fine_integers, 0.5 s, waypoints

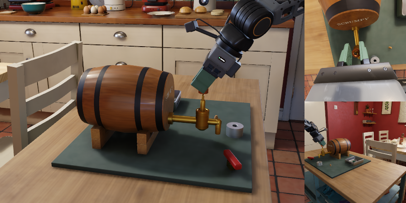R 554 249 177, 56 -2 -83, -6 -100 -1, 22. Camera 531 1060 438, 16 -92 -36, -99 -17 -1
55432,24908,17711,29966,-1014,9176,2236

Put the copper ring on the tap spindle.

55437,24936,16443,29996,-1061,9208,1284
